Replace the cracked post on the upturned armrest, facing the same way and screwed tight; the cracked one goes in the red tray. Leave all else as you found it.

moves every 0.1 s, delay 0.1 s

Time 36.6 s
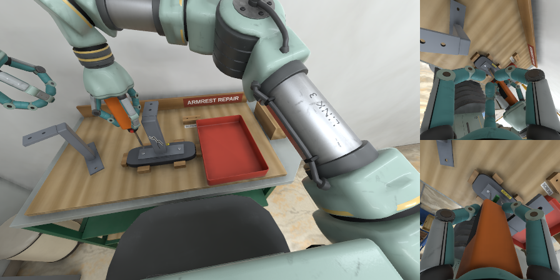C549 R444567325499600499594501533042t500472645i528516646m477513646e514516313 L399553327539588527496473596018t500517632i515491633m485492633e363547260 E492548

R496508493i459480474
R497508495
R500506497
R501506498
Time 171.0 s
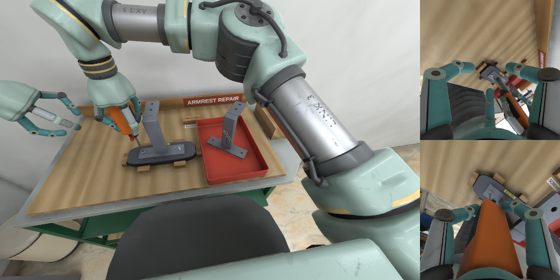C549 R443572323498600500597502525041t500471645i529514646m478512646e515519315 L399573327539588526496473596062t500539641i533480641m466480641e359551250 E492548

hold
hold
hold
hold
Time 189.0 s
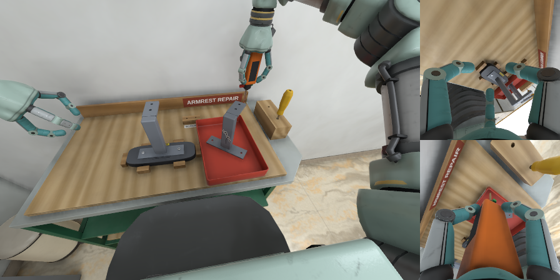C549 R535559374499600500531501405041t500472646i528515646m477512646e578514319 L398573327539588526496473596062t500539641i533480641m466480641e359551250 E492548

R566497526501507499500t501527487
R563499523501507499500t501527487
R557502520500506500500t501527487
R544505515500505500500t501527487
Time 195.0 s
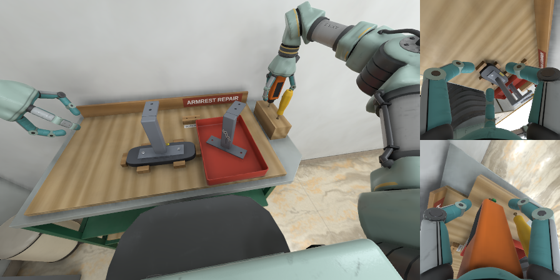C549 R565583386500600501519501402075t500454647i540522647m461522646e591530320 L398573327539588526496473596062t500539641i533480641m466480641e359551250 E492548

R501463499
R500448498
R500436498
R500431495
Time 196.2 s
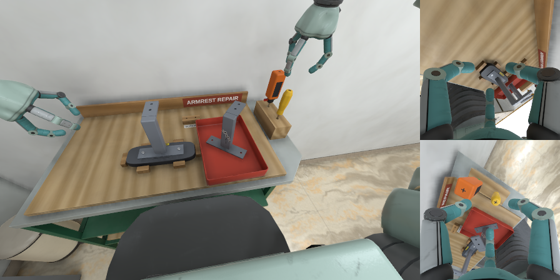C549 R568548366503599514519513403075t500454647i540522647m461522646e605511302 L398573327539588526496473596062t500539641i533480641m466480641e358551250 E492548

R512490426509500497500
R512491430509500497500
R511493438508500498500
R509495452507500499500
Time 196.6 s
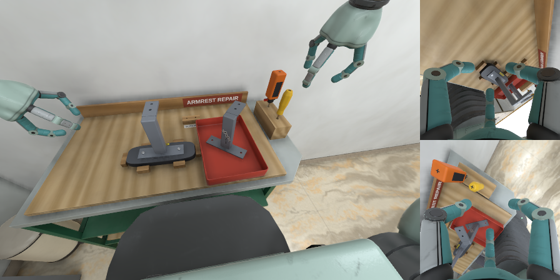C549 R572545344506597524520523405075t500454647i540522647m461522646e620513288 L398573327539588526496473596062t500539641i533480641m466480641e358551250 E492548

R506496467505500499500
R503498482
hold
hold
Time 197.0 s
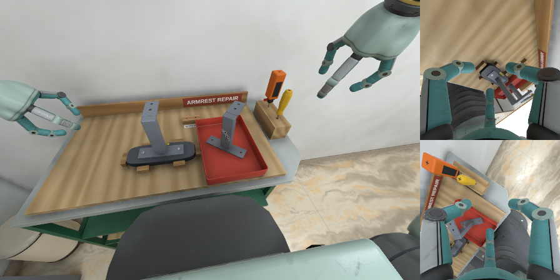C549 R575543332507595531520529406075t500454647i540522647m461522646e626515281 L398573327539588526496473596062t500539641i533480641m466480641e358551251 E492548

hold
hold
hold
hold
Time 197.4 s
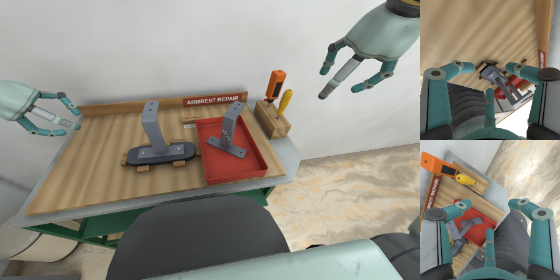C549 R575543331507595531520529406075t500454647i540522647m461522646e626515280 L398573327539588526496473596062t500539641i533480641m466480641e358551250 E492548

hold
hold
hold
hold
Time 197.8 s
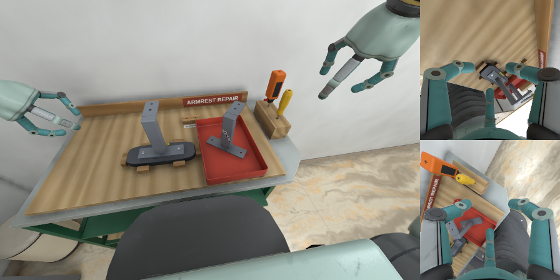C549 R575543331507595530520529406075t500454647i540522647m461522646e626515280 L398573327539588526496473596062t500539641i533480641m466480641e358551250 E492548

hold
hold
hold
hold
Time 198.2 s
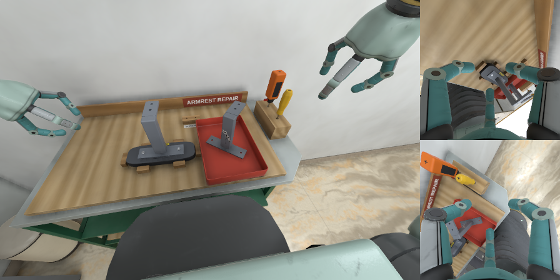C549 R575543331507595530520529406075t500454647i540522647m461522646e626515280 L398573327539588526496473596062t500539641i533480641m466480641e358551250 E492548

done
